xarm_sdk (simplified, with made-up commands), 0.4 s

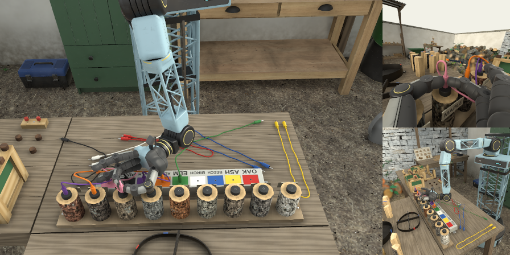R 785 -334 949, 60 -80 0, -80 -60 1, 4, tips 0 -16 158, 30 94 176, 0 11 161, -30 95 176. Camera 1418 -291 1751, -70 19 -69, 28 96 -1
arm.set_servo_cartesian([785.1, -333.6, 948.8, 119.5, -89.6, 7.5])
arm.set_gripper_position(20)
arm.move_thumb(0.0, -15.5, 158.2)
arm.move_index(30.3, 94.2, 176.1)
arm.move_middle(0.0, 11.4, 161.0)
arm.move_ring(-30.3, 94.9, 176.5)

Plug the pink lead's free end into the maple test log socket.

arm.set_servo_cartesian([784.8, -332.5, 937.9, 134.3, -89.5, -7.4])
arm.set_gripper_position(0)
arm.move_thumb(0.0, 5.5, 143.3)
arm.move_index(30.3, 94.4, 176.0)
arm.move_middle(0.0, -22.6, 135.0)
arm.move_ring(-30.3, 94.8, 176.6)
